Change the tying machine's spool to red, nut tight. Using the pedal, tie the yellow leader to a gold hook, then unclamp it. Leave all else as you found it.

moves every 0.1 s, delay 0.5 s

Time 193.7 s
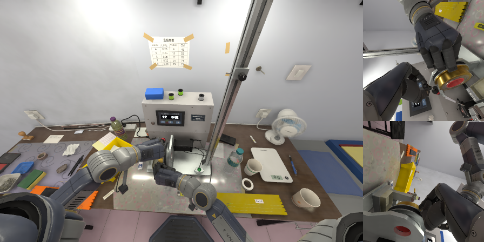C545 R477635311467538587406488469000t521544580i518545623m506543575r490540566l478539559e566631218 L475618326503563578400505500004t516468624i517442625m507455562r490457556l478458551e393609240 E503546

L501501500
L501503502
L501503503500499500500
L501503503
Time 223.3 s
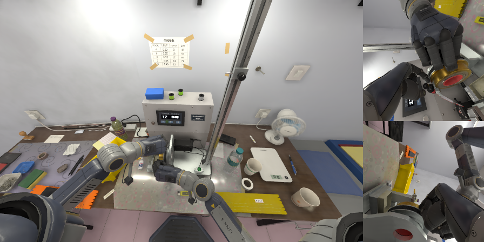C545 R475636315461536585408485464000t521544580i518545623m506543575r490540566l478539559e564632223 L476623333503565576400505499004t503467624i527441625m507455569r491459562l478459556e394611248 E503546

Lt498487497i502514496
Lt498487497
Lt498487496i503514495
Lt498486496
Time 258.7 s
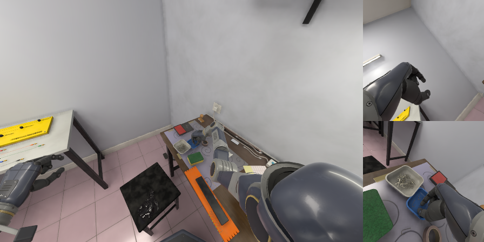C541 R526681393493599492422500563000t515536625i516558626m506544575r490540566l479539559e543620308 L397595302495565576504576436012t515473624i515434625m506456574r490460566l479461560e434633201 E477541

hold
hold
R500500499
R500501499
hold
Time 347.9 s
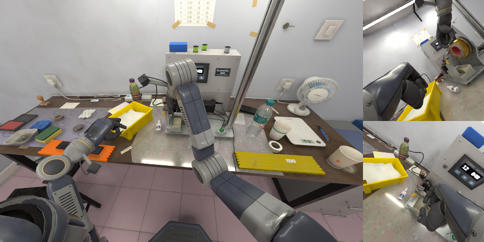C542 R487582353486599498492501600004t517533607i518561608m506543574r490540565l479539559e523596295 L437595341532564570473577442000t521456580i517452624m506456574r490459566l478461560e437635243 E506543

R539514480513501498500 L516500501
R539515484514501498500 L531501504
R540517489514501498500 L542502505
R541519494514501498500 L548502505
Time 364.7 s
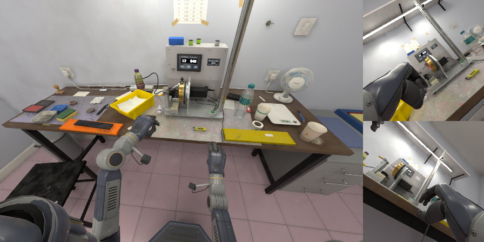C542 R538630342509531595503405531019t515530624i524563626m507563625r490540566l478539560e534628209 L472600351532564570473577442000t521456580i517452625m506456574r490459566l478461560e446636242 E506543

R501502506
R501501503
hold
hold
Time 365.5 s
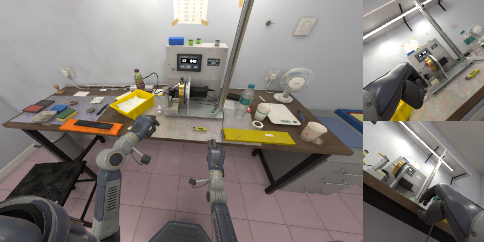C542 R538631347509531595503405531018t515530624i524563626m507563625r490540566l478539560e536630214 L472599351532564570473577442000t521456580i517452625m506456574r490459566l478461560e446636242 E506543

Rt500504500i500493500m500494500
Rt500504500i500494499m500494500
Rt499504500
Rt499505500i500495499m500495500
Rt500505500m500495499
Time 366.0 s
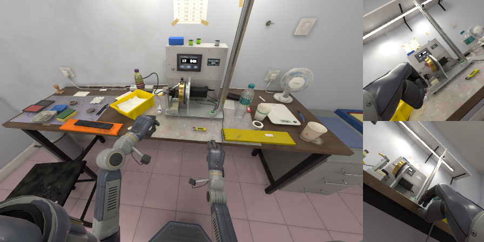C542 R538631347509531595503405531008t515535624i524557626m507557626r490540566l478539560e536630214 L472599351532564570473577442000t521456580i517452625m506456574r490459566l478461560e446636242 E506543

Rt500506500
Rt500507499
Rt500505499i499499500m499497499
Rt501508497i498497499m499495498r500500499l501500498
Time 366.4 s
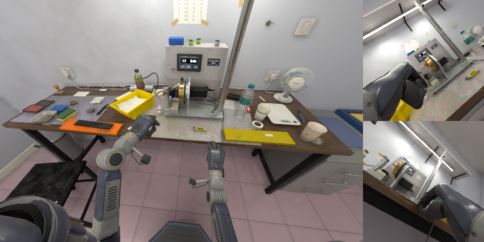C542 R538631347509531595503405531000t515539625i524550625m507551626r490540566l478539560e536630214 L472599351532564570473577442000t521456580i517452625m506456574r490459566l478461560e446636242 E506543

Rt501510496i498495498m499494497r500500497
Rl501500497
Rr500500497
Rr500500497l501500497
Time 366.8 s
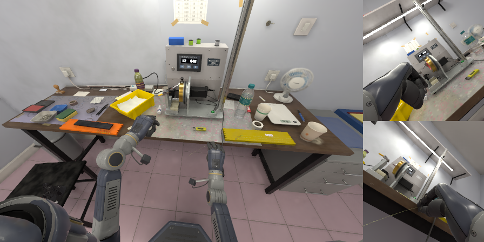C542 R538631347509531595503405531000t515541626i525549625m507549626r490540566l478539560e536630214 L472600351532564570473577442000t521456580i517452625m506456574r490459566l478461560e446636242 E506543

Rr500500497
Rr500500497l500500498
Rl500501498
Rr500501498e508502500
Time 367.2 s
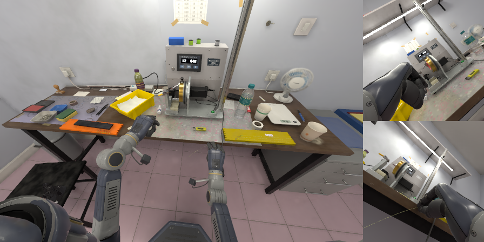C542 R538631347509531595503405531000t515542625i524548625m507548626r490540563l479539557e536630214 L472600351532564570473577442000t521456580i517452625m506456574r490459566l478461560e446636242 E506543

Re515503500
Rr500501499l500501499e516504500
Rr500501499e516504501
Rl500501499e515503501
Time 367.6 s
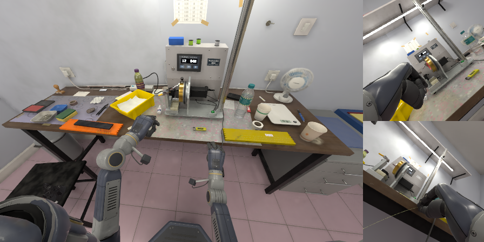C542 R538631347509531595503405531000t515542625i524548625m507548626r490540560l479539554e536630214 L472600351532564570473577442000t521456580i517452625m506456574r490459566l478461560e446636242 E506543

Rr499501499e515502502
Re514502502
Re513502502
Rr500501500e513502502
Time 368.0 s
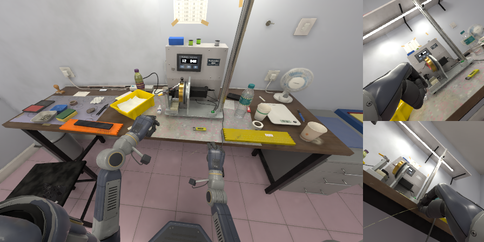C542 R538631347509531595503405531000t515542625i524548625m507548626r490541558l479541553e541631214 L472599351532564570473576441000t521456580i517452625m506456574r490459566l478461560e446636242 E506543

Re513501502
Re512501502
Re511501503
Re511501503
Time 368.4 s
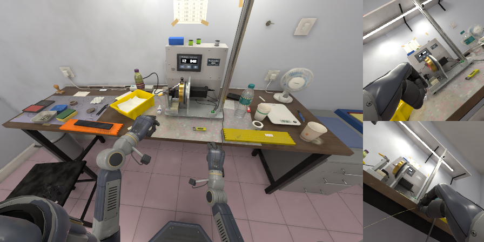C542 R538631347509531595503405531000t515542625i524548625m507548626r490542557l478541552e548632215 L472600351532564570473577442000t521456580i517452625m506456574r490459566l478461560e446636242 E506543

Re511501503
Re510501503
Re510500503
R500498499
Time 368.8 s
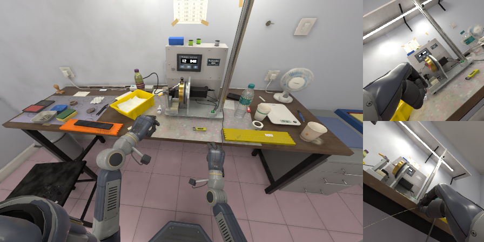C542 R538631347509531595503405531000t515542625i524548625m507548626r490542557l478541552e553633216 L472600351532564570473577442000t521456580i517452625m506456574r490459566l478461560e447636242 E506543

R500494498
R500489497e504500498
R500482496500500502500
R501477496501502506500
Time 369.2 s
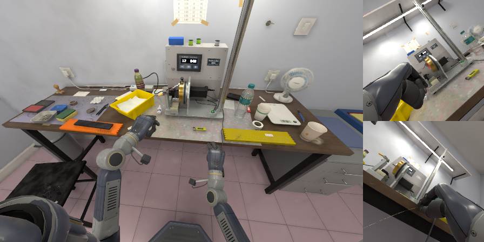C542 R538631347509531595503405531000t515542625i524548625m507548626r490542557l478541552e558633217 L472599351532564570473577442000t521456580i517452625m506456574r490459566l478461560e446636242 E506543

R504475497501505511500
R505475499501506515500
R505475500501506516500
R505476501501506516500
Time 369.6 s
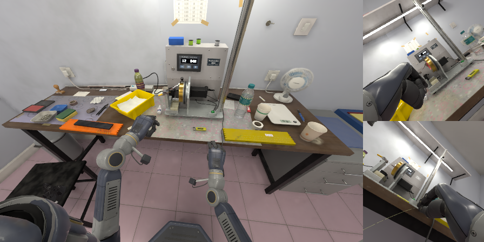C542 R538627346508531595504405531000t515542625i524548625m507548626r490542557l478541552e561633216 L472599351532564570473576442000t521456580i517452625m506456574r490459566l478461560e446636242 E506543

R506477502502506517500
R506478503501506517500
R506479505501506516500
R505481507501506516500
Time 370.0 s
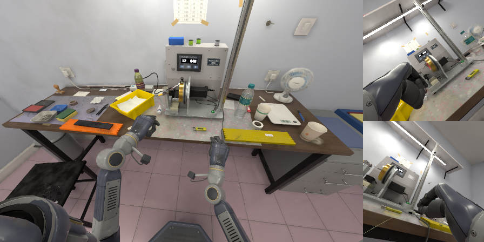C542 R540617345509532594523407529000t515542625i524548625m507548626r490542557l478541552e559633217 L472599351532564570473577442000t521456580i517452625m506456574r490459566l478461560e446636242 E506543

R505483509501506516500
R506484511501506516500
R506485514501506516500
R507486516501507516500
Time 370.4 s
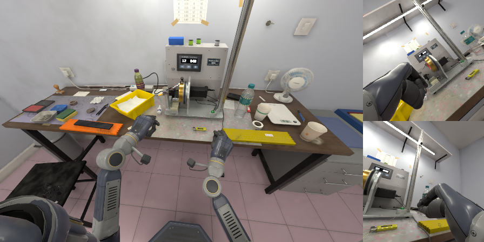C542 R542607347510533594548416525000t515542625i524548625m507548626r490542557l478541552e558635223 L472599351532564570473577442000t521456580i517452625m506456574r490459566l478461560e446636242 E506543

R507487517501507517500
R507487518501506517500
R507487519501506516500
R507488521501506516500
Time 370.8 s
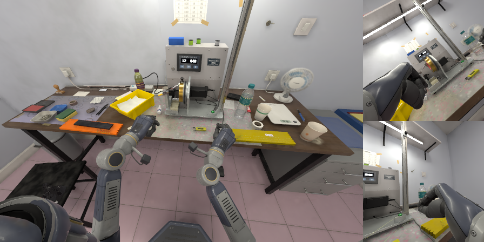C542 R545600352510534594569430518000t515542625i524548625m507548626r490542557l478541552e557636235 L472599351532564570473577442000t521456580i517452625m506456574r490459566l478461560e446636242 E506543

R507489525501506515500
R506490529500506513500
R505493532500505508500
R505497532500504503500
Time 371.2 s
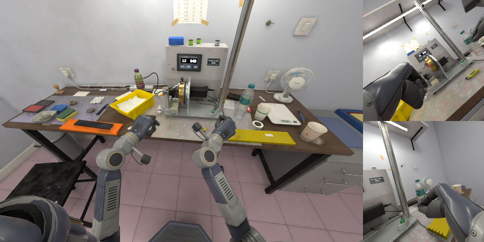C542 R548595360510535593586450510000t515542625i524548625m507548626r490542557l478541552e554635251 L472599351532564570473577442000t521456580i517452625m506456574r490459566l478461560e446636242 E506543

R504499528500503501500
R503499521
R501499510501501500500
hold
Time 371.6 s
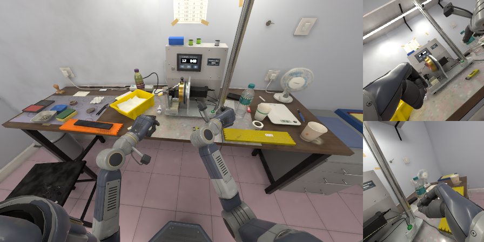C542 R550591372511537592595469501000t515542625i524548625m507548626r490542557l478541552e550629268 L472599351532564570473577442000t521456580i517452625m506456574r490459566l478461560e446636242 E506543

hold
hold
hold
R500499500499500499500
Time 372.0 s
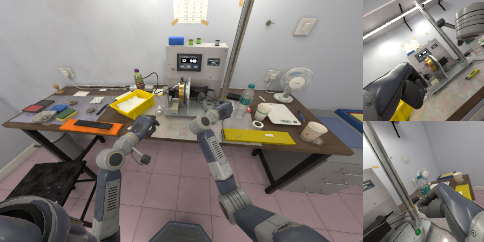C542 R552590383514537592596471498000t515542625i524548625m507548626r490542557l478541552e547623278 L472599351532564570473576442000t521456580i517452625m506456574r490459566l478461560e446636242 E506543

R498499504497499496500
R495499508496498493500
R494499510496498492500
R494499510495498492500
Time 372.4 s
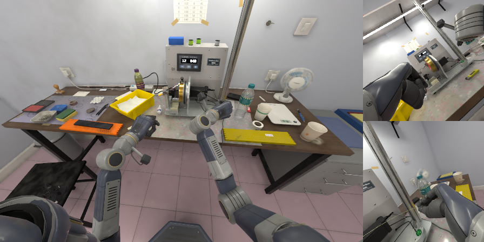C542 R552590384514537592596471497000t515542625i524548625m507548626r490542557l478541552e547623278 L472599351532564570473577442000t521456580i517452625m506456574r490459566l478461560e446636242 E506543

R492499511496497493500
R489499511497496495500
R488500509498495498500
R487500508500494500500
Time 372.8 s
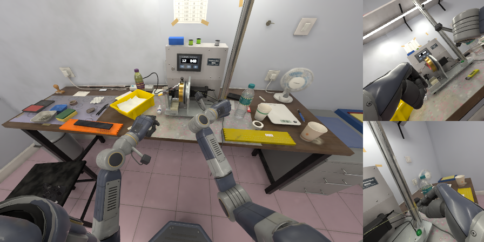C542 R550590386515540591593464500000t515542625i524548625m507548626r490542557l478541552e547622280 L472599351532564570473577442000t521456580i517452625m506456574r490459566l478461560e446636242 E506543

R487500509501493500500
R488501510501493501500
R489501510500492501500
R489501510500492501500e505498503
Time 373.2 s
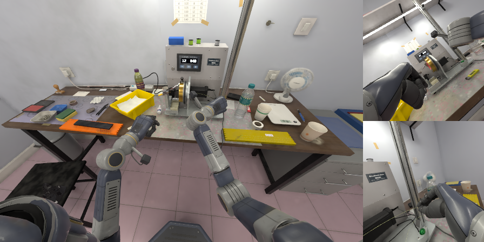C542 R546591391515544589589456507000t515542625i524548625m507548626r490542557l478541552e546620283 L472599351532564570473577442000t521456580i517452625m506456574r490459566l478461560e446636242 E506543

R490502510501492501500
R490501510501492502500
R489501509501492502500
R488501509500492502500
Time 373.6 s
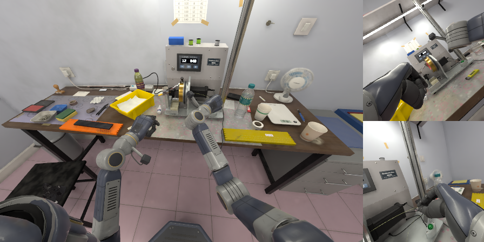C542 R540591396505543590589456516000t515542625i524548625m507548626r490542557l478541552e546619284 L472599351532564570473577442000t521456580i517452625m506456574r490459566l478461560e446636242 E506543

R487501509500492502500
R487500508501493501500
R487500507500494501500
R487499506500495501500
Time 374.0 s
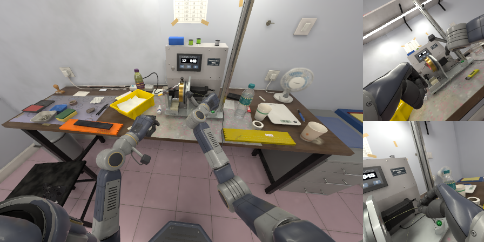C542 R534592401493542590587458526000t515542625i524548625m507548626r490542557l478541552e547618285 L472599351532564570473577442000t521456580i517452625m506456574r490459566l478461560e446636242 E506543

R492499503
hold
hold
hold
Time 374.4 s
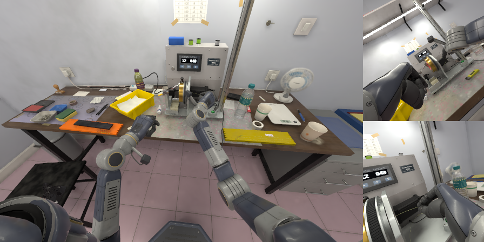C542 R528593405483542589584459535000t515542625i524548625m507548626r490542557l478541552e547617286 L472599351532564570473577442000t521456580i517452625m506456574r490459566l478461560e446636242 E506543

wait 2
R501499498
hold
R501499499
hold
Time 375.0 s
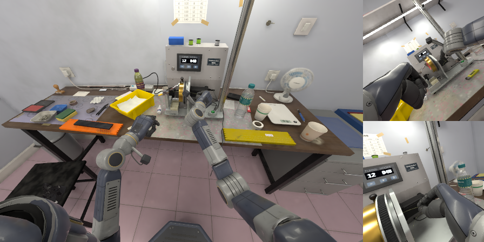C542 R525593406479542589583460538000t515542625i524548625m507548626r490542557l478541552e546616287 L472599351532564570473577442000t521456580i517452625m506456574r490459566l478461560e447636242 E506543

hold
R498499499
R496499499
R495499499
R495499500
R495499500
R495499499
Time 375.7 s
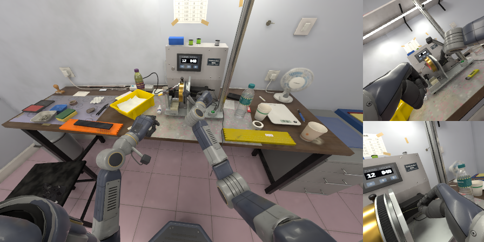C542 R525593406479542589583460538000t515542625i524548625m507548626r490542557l478541552e546616287 L472599351532564570473577442000t521456580i517452625m506456574r490459566l478461560e447636242 E506543

R495498499
R495498500
R496499500
R496500499
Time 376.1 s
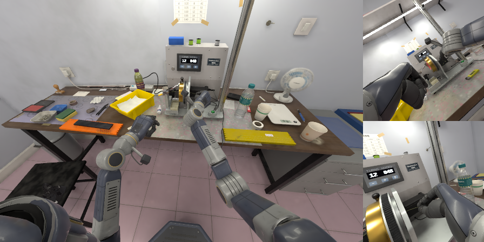C542 R523593406479542589583460538000t515542625i524548625m507548626r490542557l478541552e545615288 L472599351532564570473577442000t521456580i517452625m506456574r490459566l478461560e447636242 E506543

R496501499
R496501499
hold
hold
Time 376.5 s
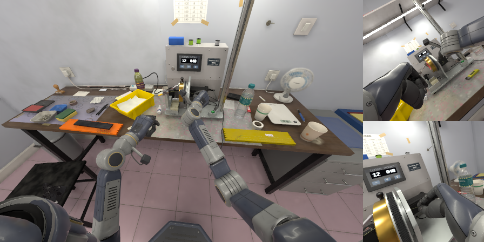C542 R521592407479542589583460538000t515542625i524548625m507548626r490542557l478541552e544615288 L472599351532564570473577442000t521456580i517452625m506456574r490459566l478461560e447636242 E506543

hold
L499503486495502503500
L497507472490505507500
L496510466488506509500
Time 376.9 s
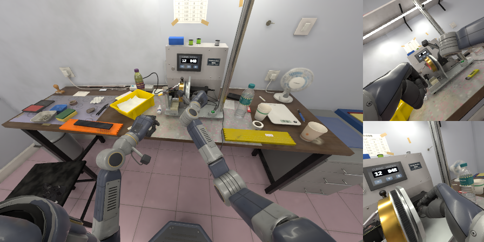C542 R519593407479542589583460538000t515542625i524548625m507548626r490542557l478541552e543614288 L472599351532564570473577442000t521456580i517452625m506456574r490459566l478461560e447636242 E506543

L498514466487506509500
L500519469486506510500
L502523472485506510500
L504527475485507510500
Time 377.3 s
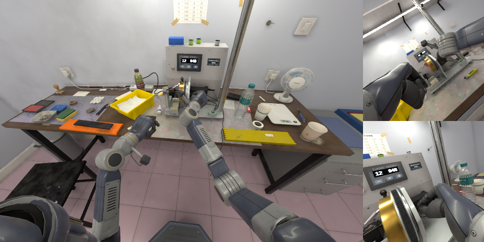C542 R519593407479542589583460538000t515542625i524548625m507548626r490542557l478541552e543614288 L472600349532567567471574440000t521456580i517452625m506456574r490459566l478461560e448636241 E506543

L505530477486507510500
L506531478486506510500
L508532479486506509500e516497495
L508533481486506509500e516497495
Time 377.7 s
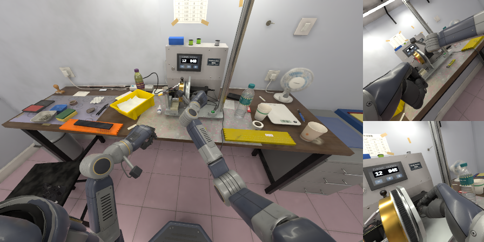C542 R519593407479542589583460538000t515542625i524548625m507548626r490542557l478541552e543614288 L470607334527582551456557430000t521456580i517452625m506456574r490459566l478461560e453636241 E506543

L508533481486506509500e513497494
L507528483488506508500e508497494
L505521487491505507500e505498495
L503511492495502504500e501500498
